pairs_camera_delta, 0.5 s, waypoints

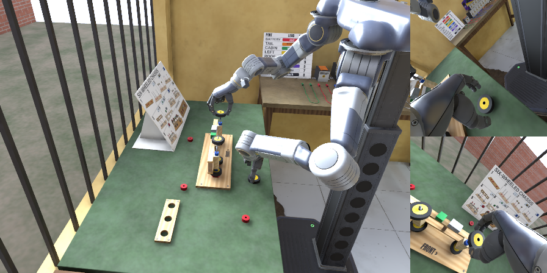R 65 -106 1301, -4 84 54, -99 -9 6, 41, tips 15 17 125, 24 71 125, 6 75 125, -10 43 56, -22 42 51. L 192 139 1168, 0 83 56, -35 52 -78, 70, tips 15 -4 125, 24 -89 125, 6 -89 126, -10 -40 66, -21 -39 60. Base. Camera 776, 1 -85 -53

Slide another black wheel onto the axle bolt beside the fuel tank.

R: position x=+0 y=+4 z=-3 rotation rx=-0.2 ry=-0.1 rz=+0.1 grip=-14 thumb thumb_x=+1 thumb_y=+8 thumb_z=-1 index index_x=+0 index_y=-1 index_z=+0 middle middle_x=+0 middle_y=-6 middle_z=-2 ring ring_x=+0 ring_y=+0 ring_z=+0 little little_x=+1 little_y=+0 little_z=+0 | L: position x=+0 y=+0 z=+0 rotation rx=-0.1 ry=-0.4 rz=-0.1 grip=-1 thumb thumb_x=+0 thumb_y=+0 thumb_z=+0 index index_x=+0 index_y=+0 index_z=+0 middle middle_x=+0 middle_y=+0 middle_z=+0 ring ring_x=+0 ring_y=+0 ring_z=+0 little little_x=+1 little_y=+0 little_z=-1 | base forward=+1 left=+0 turn_left=+0.0
